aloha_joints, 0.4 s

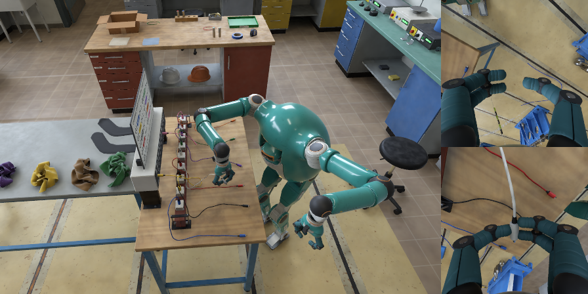R joints 112 38 -69 95 98 -95 -102, 455 6 170, -4 1 -100, -100 -8 4, 7, tips 0 -12 128, 12 12 130, -12 11 130. L joints 99 113 -63 101 110 -100 -75, 395 488 270, 0 0 -100, 2 100 0, 24, tips 0 21 129, 12 -20 130, -12 -20 130. Torso joints 417. Base. Camera 957 740 1300, -39 -59 -70, -83 56 -1
[1.727, 1.971, -1.105, 1.766, 1.921, -1.748, -1.316, 0.19, 0.000, 0.021, 0.129, 0.012, -0.020, 0.130, -0.012, -0.020, 0.130, 1.950, 0.669, -1.200, 1.665, 1.703, -1.665, -1.788, 0.05, 0.000, -0.012, 0.128, 0.012, 0.012, 0.130, -0.012, 0.011, 0.130, 0.417, 0.000, 0.000, 0.000]

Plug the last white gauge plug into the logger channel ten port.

[1.723, 1.969, -1.110, 1.767, 1.919, -1.743, -1.316, 0.19, 0.000, 0.021, 0.129, 0.012, -0.020, 0.130, -0.012, -0.020, 0.130, 1.934, 0.949, -1.123, 1.726, 1.872, -1.717, -1.488, 0.00, 0.000, 0.005, 0.116, 0.012, -0.004, 0.121, -0.012, -0.005, 0.120, 0.419, 0.000, 0.000, 0.000]
